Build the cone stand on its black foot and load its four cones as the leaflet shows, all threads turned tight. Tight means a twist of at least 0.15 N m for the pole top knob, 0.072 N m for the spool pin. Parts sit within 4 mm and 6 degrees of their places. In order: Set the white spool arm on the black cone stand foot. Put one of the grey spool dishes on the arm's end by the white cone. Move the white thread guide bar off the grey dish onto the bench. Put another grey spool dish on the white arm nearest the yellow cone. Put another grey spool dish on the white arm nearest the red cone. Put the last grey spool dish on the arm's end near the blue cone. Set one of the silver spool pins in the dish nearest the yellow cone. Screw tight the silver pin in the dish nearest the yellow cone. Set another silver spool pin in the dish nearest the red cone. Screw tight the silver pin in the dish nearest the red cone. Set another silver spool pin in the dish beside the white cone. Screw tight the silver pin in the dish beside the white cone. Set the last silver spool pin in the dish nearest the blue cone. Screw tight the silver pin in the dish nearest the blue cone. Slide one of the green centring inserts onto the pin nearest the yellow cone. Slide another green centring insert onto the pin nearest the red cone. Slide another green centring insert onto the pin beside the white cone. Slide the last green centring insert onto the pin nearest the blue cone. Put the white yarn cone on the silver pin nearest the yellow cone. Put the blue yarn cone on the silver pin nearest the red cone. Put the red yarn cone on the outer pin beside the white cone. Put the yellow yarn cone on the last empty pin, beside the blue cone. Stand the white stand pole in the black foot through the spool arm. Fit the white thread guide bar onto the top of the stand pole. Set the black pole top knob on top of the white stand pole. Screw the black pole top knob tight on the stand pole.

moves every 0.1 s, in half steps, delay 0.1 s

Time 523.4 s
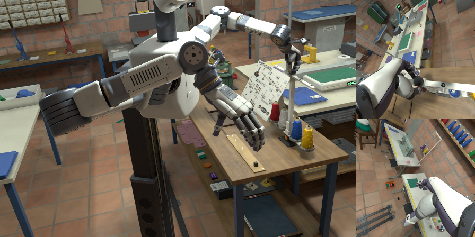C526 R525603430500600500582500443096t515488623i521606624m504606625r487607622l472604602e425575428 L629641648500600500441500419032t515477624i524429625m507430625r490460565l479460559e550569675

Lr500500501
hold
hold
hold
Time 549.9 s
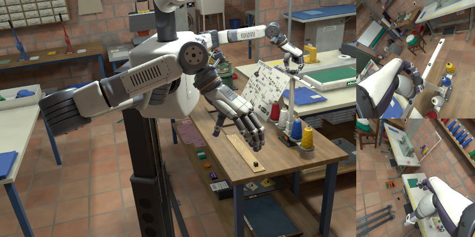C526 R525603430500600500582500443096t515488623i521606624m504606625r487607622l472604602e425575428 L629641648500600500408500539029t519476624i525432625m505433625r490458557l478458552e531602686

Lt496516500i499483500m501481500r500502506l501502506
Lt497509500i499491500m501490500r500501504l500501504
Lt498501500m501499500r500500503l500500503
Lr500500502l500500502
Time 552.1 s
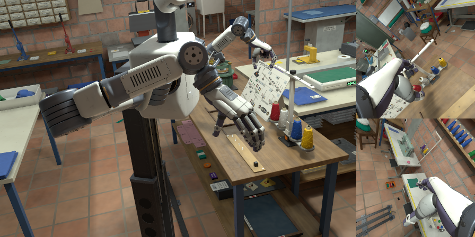C526 R525603430500600500582500443096t515488623i521606624m504606625r487607622l472604602e425575428 L590629639501600500400501502060t515491624i524415625m506416625r490460566l479461560e513629681

hold
L500500500
hold
hold
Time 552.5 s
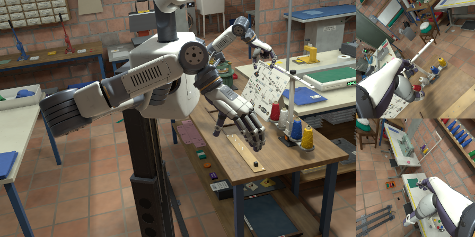C526 R525603430500600500582500443096t515488623i521606624m504606625r487607622l472604602e425575428 L590629639500600500400500502060t515491624i524415625m506416625r490460566l479461560e513629681

hold
hold
hold
hold
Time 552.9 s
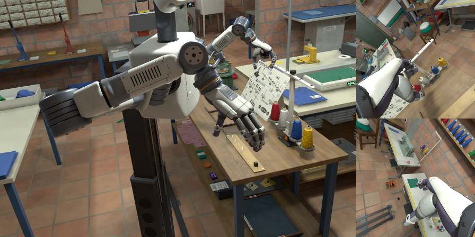C526 R525603430500600500582500443096t515488623i521606624m504606625r487607622l472604602e425575428 L590629639500600500400500502060t515491624i524415625m506416625r490460566l479461560e513629681

hold
hold
hold
hold
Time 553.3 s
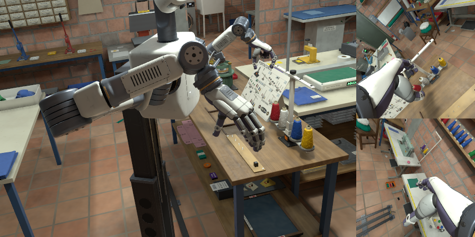C526 R525603430500600500582500443096t515488623i521606624m504606625r487607622l472604602e425575428 L590629639500600500400500502060t515491624i524415625m506416625r490460566l479461560e513629681

done
